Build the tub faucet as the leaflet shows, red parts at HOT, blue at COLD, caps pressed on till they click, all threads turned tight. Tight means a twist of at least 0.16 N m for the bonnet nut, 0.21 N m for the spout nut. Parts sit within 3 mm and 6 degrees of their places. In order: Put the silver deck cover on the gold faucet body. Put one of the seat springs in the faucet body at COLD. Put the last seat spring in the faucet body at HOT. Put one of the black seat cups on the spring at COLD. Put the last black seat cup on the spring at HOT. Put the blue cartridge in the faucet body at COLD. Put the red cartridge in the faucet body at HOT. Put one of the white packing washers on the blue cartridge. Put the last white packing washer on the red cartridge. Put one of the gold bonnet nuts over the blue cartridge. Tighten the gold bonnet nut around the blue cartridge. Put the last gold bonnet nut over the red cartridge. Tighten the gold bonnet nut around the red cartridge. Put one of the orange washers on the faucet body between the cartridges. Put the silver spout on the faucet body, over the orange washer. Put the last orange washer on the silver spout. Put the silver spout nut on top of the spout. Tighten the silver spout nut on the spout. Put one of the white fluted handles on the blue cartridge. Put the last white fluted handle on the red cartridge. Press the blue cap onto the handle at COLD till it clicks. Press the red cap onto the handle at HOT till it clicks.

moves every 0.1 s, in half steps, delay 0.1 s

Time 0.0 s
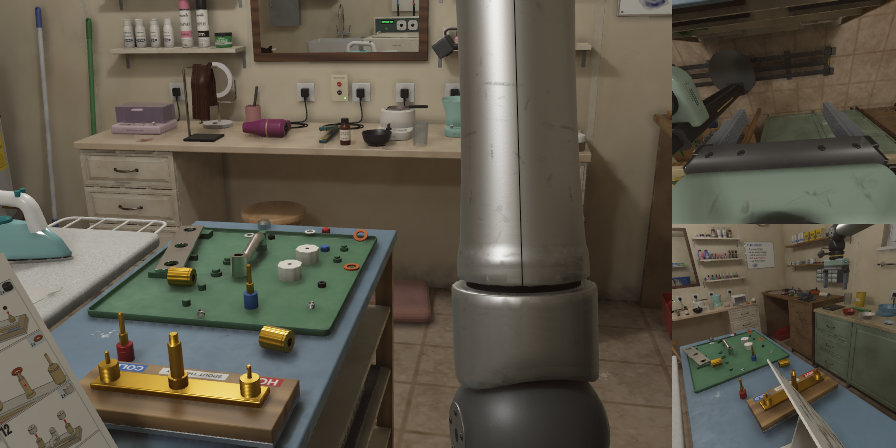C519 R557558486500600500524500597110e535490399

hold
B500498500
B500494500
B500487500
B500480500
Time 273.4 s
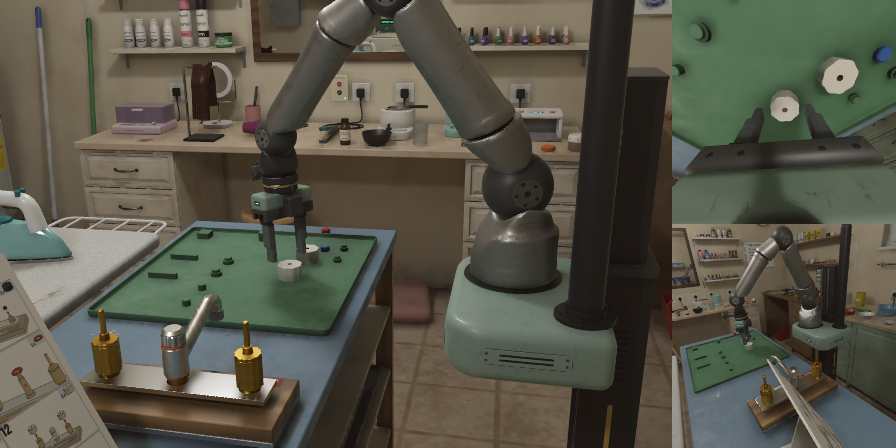C519 R475623570504600495576500565059e523499537

R504532498
R502524500
R502516500
R500510500
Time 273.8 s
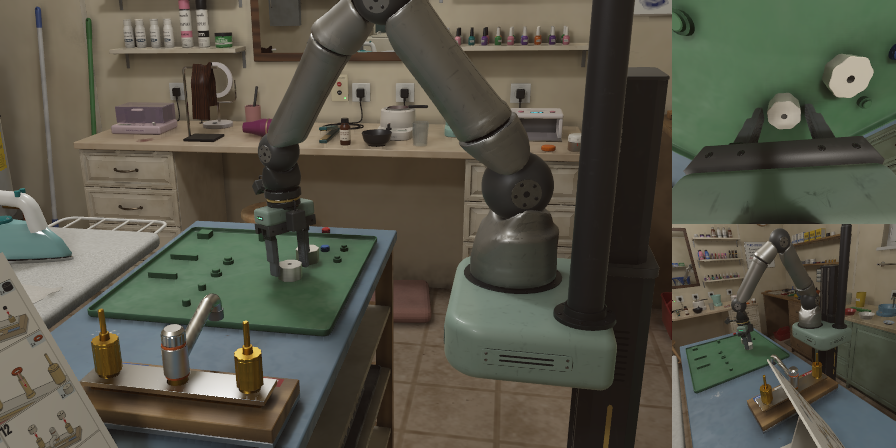C519 R476630570504600495576500565059e520502538

R500506500
hold
hold
R500500500500500500478
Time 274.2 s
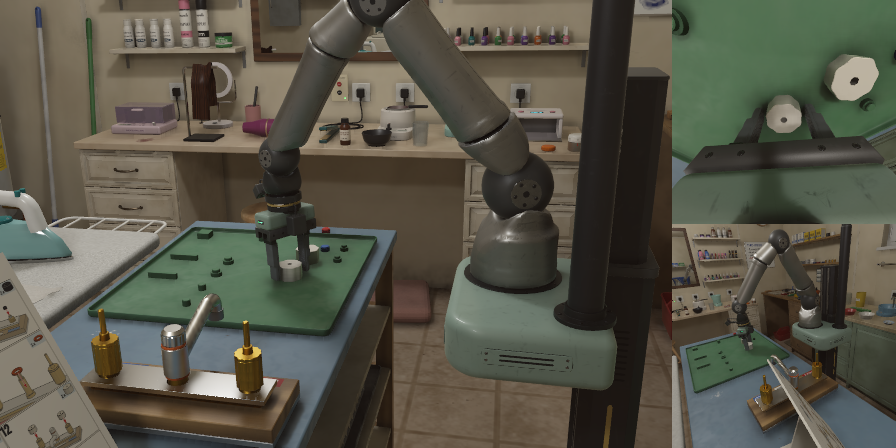C519 R476631570504600495576500565059e519503539

hold
hold
hold
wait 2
R500484500
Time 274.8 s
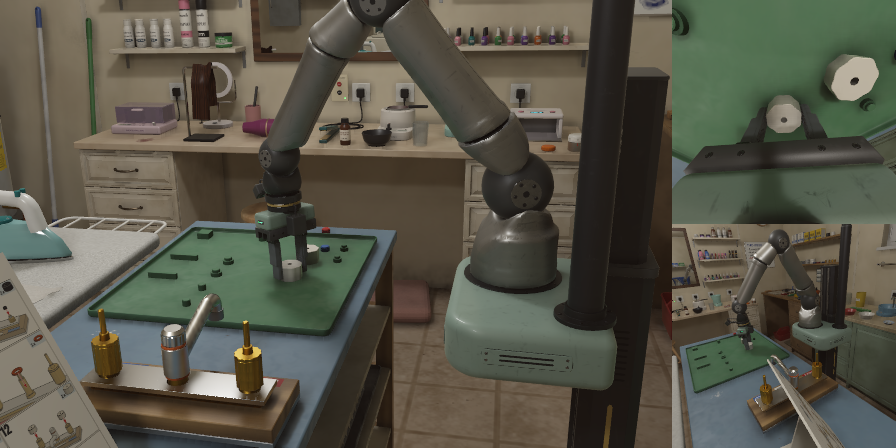C519 R476631570504600495576500565047e519503539

R498470496
R492464481
R482466464
R469466443500498500500e512492462
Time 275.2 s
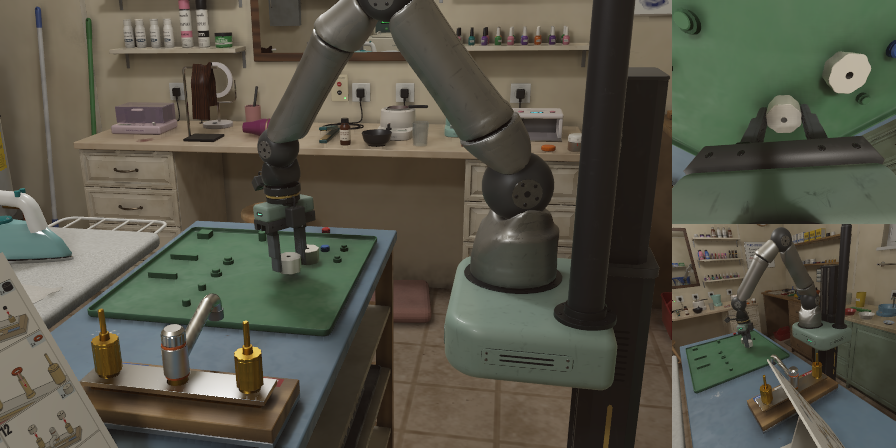C519 R475626568504600494576500565047e522500537

R459468424e509496457
R453470413
R453470413500498500500
R453470411
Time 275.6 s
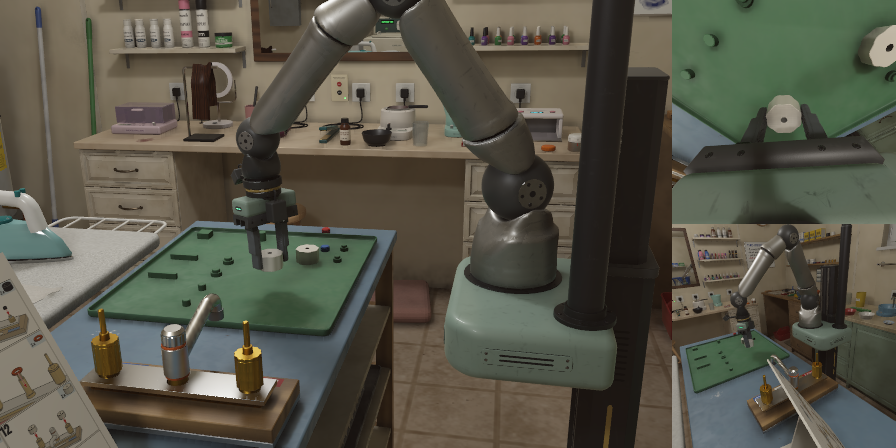C519 R467619553504600495575500566047e525499528

R453472409500498500500
R453472409500498500500
R453472411500498500500
R453472411500498500500
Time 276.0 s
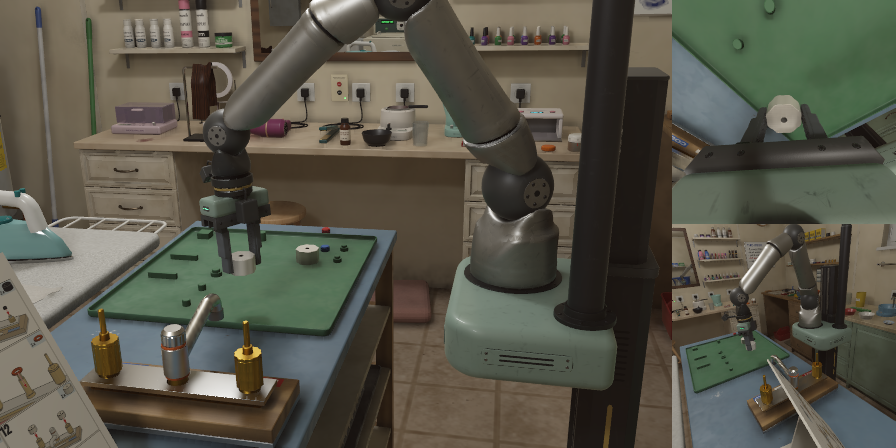C519 R457612533505600495574500567047e525500521

R453472411
R451470409498498500500
R453472411
R453472411500498500500e481526460
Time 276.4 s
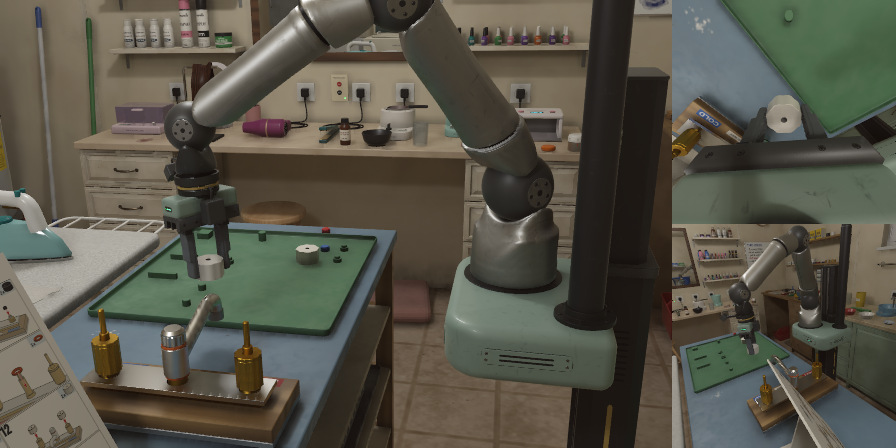C519 R446606513505600495573500568047e522503513

R453472411500496502500e479530458
R451472409
R451472411498498500500
R453472409
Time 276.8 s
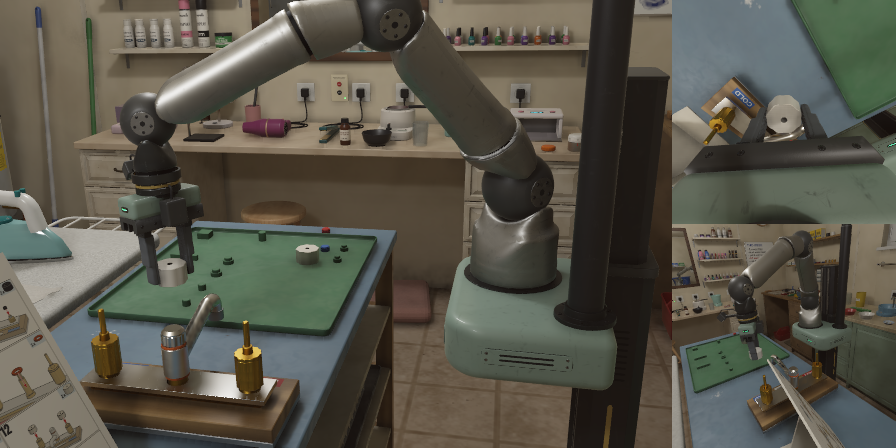C519 R436600493505600495572500570047e518510505

R455474411500498500500
R458478418
R461484428
R472490447
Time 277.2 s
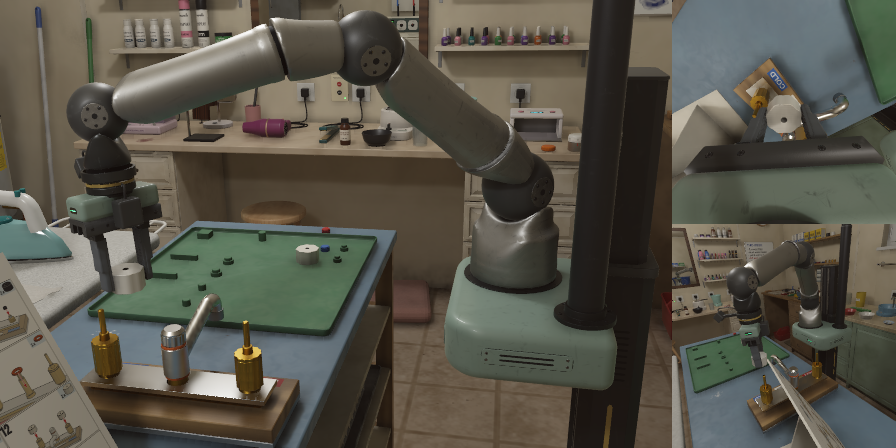C519 R426594474505600496571499570047e510521498

R480498464
R487504479
R492506487
hold
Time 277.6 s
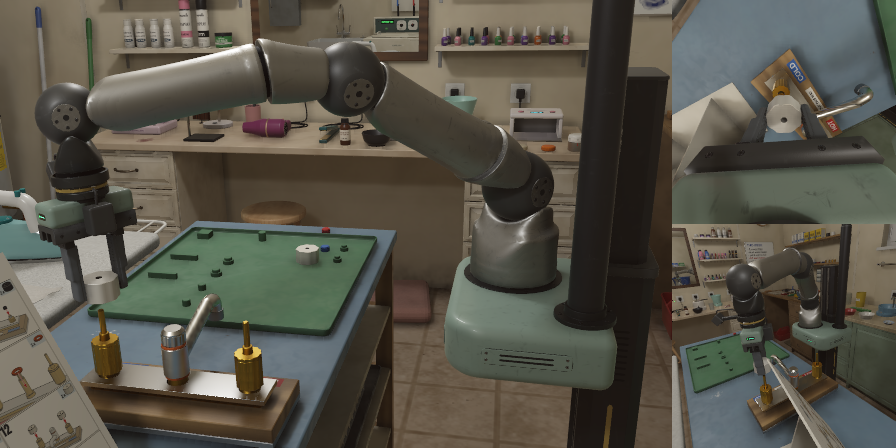C519 R421593465505600495571499570047e504530495

hold
hold
R500500500
hold
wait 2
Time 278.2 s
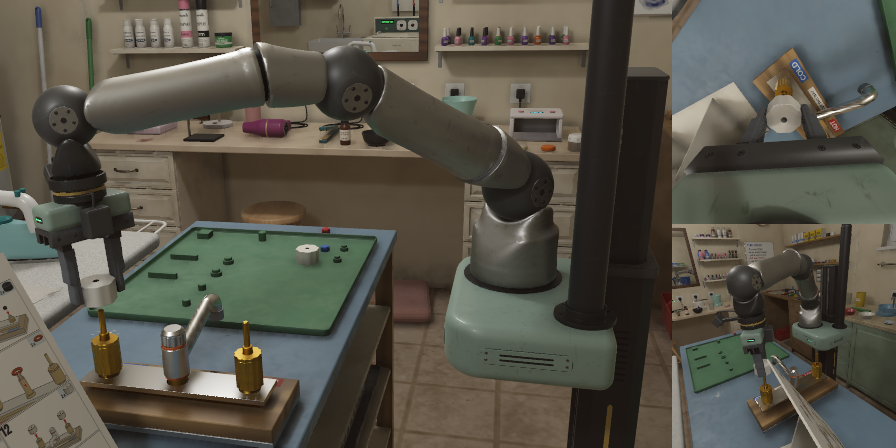C519 R421594464505600495571500570047e504531495

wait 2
R500514500
R500526502
R500532500
R500530500
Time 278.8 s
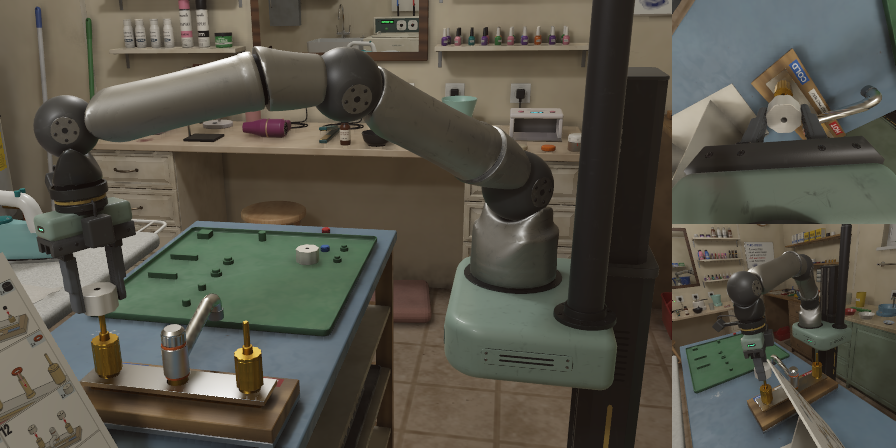C519 R421597464505600495571500570047e504531495

R500530500
R500528500
R500524500
R500516500
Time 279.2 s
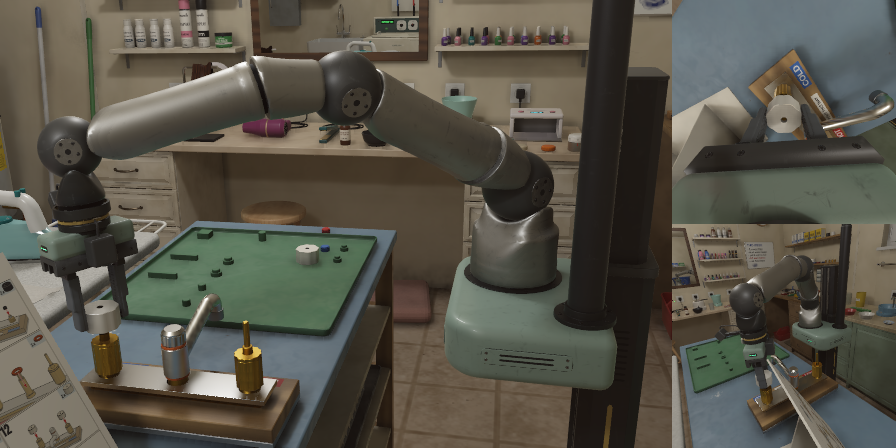C519 R421604464505600495571500570047e503532494

R500508500
hold
hold
R500500500500498500510
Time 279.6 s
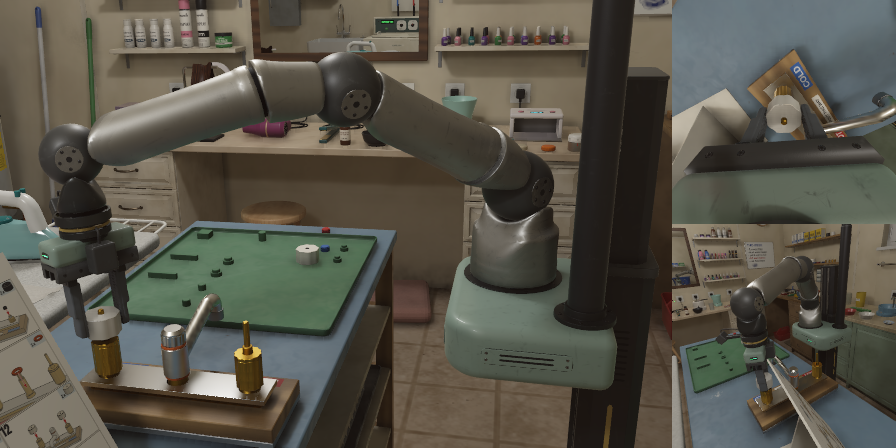C519 R421605464505600495571500570047e503533494

R500500500500500500507
R500500500500500500500
hold
R500496500
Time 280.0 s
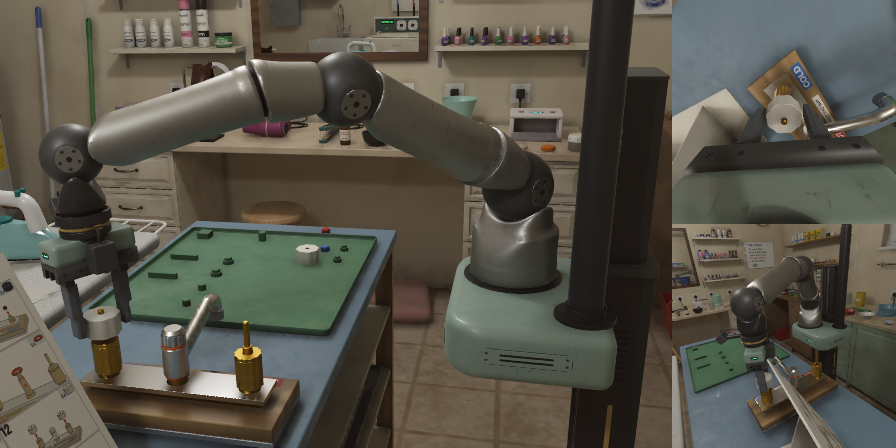C519 R421605464505600495571500571054e503533494

R500480500
R500464500
R500456502
R503460508
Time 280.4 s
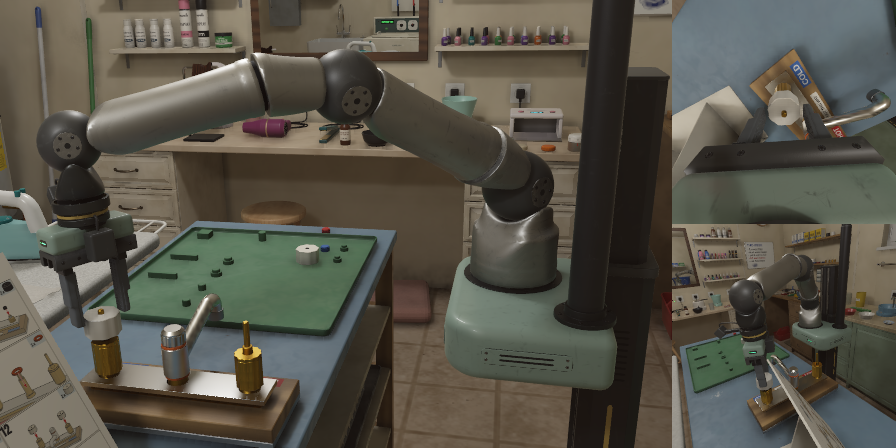C519 R421600464505600495571500571054e503532494

R513472525
R524488548
R534502570e541440519
R543512588
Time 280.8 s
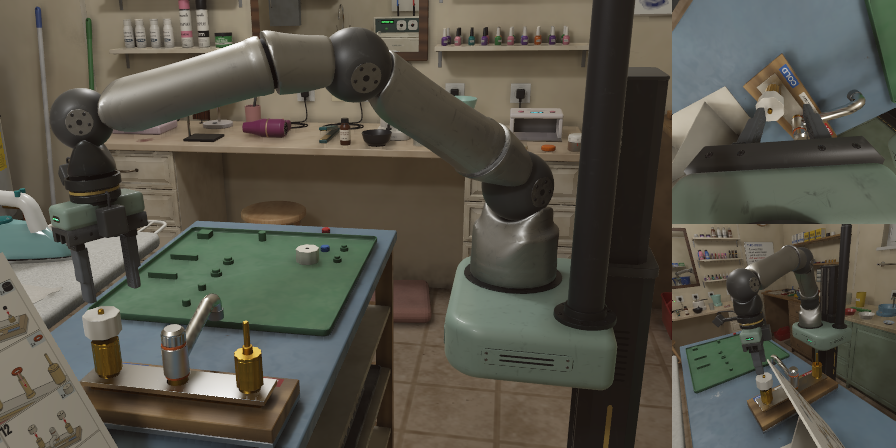C519 R424595472505600495571500571054e507525497

R547518595502498502500
R546520599502498502505
R548522597
R548522597502498500500
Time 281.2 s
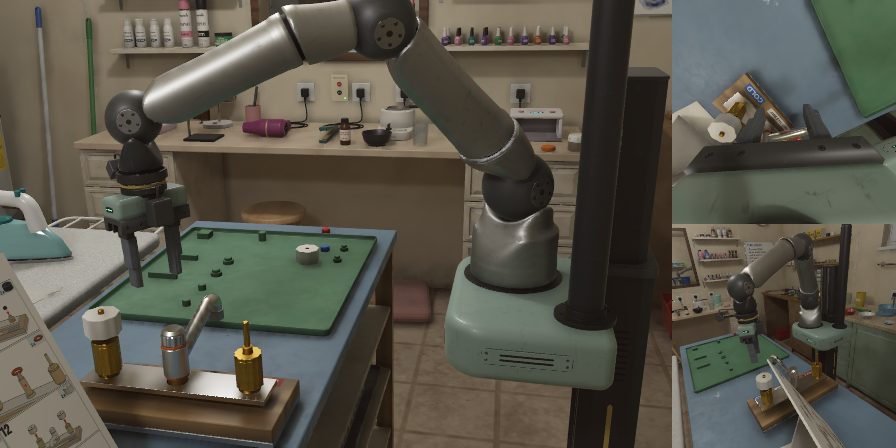C519 R435599493504600496570500571059e516512504

R548522597
R548522597502498502500
R548522597
R548520597502498500500
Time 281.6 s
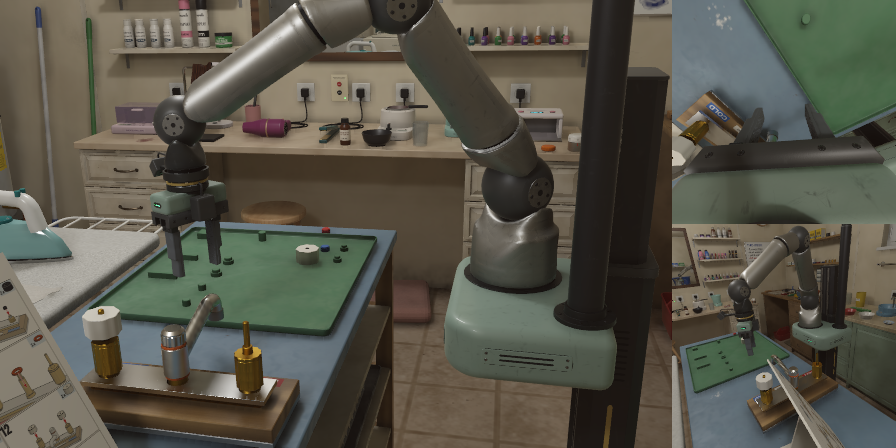C519 R445605514503600497569501572059e522504513

R546522597502498500500e518482530
R548522597502498502500
R548522597
R548522599
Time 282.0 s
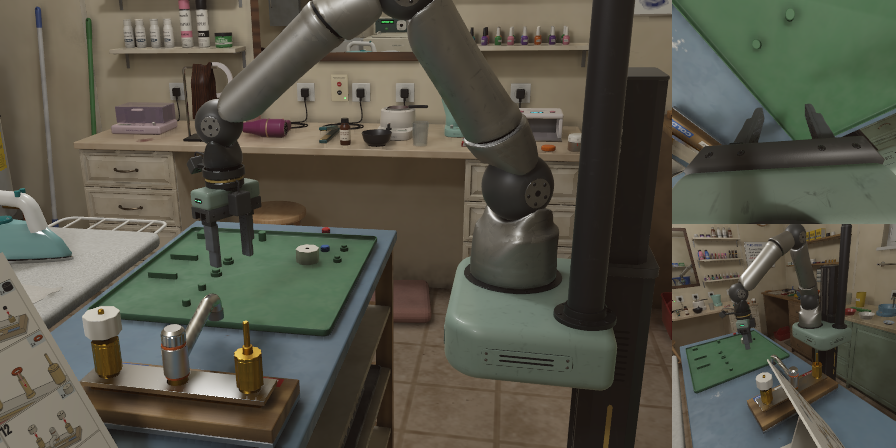C519 R455609536502600498568500574059e526499520

R548522597502498500500
R547520595502498502500
R546522597
R546522599502498502500
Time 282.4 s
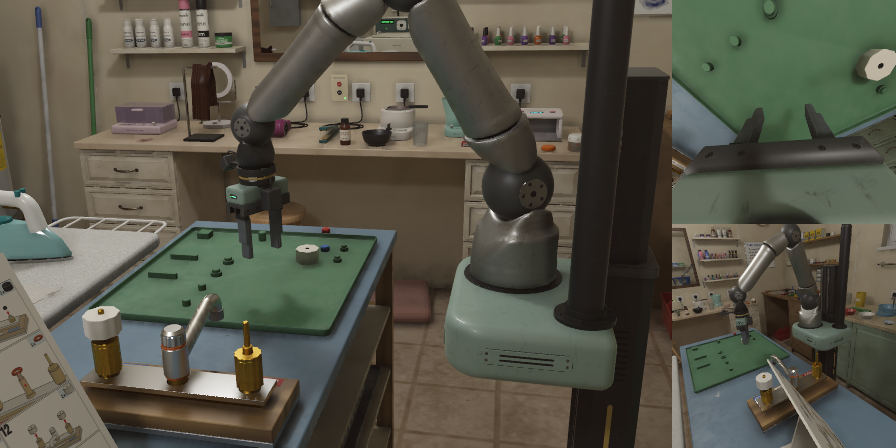C519 R466614557501600498567501574059e528497529

R548522597
R547522595
R543522590502500500500
R540518580
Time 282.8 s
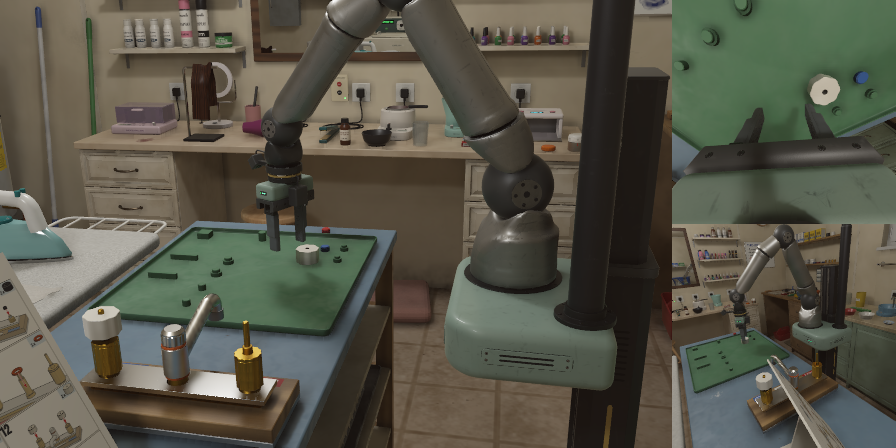C519 R476619579500600499566500575059e528497539

R531512561
R521510542e494506515
R511506525e493504507
R506504515
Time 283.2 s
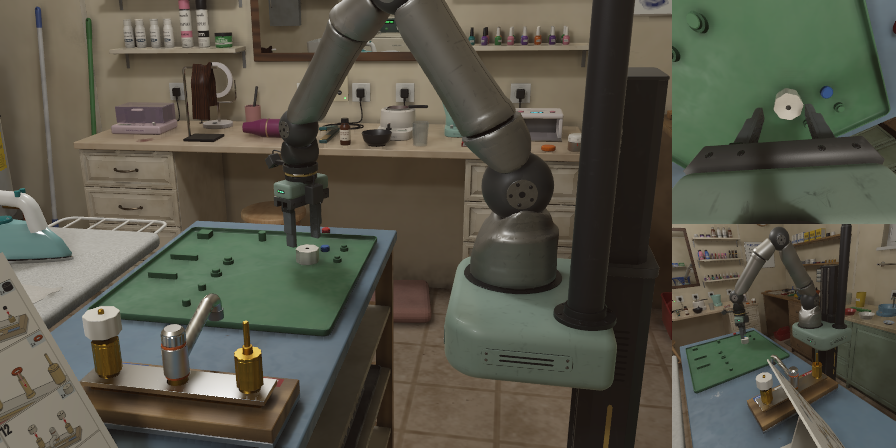C519 R482622590500600500566500575059e526498545

hold
hold
hold
hold
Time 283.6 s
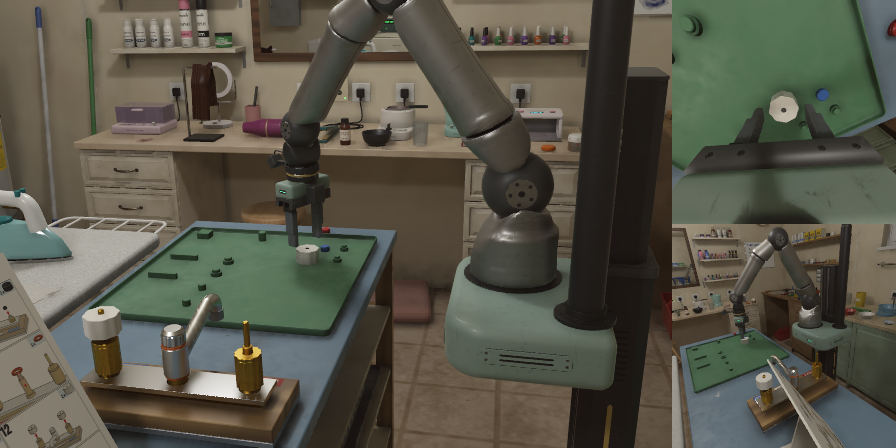C519 R482622592500600500566500575059e526499546

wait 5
R504506498
R505512493
R505522493
R502528496
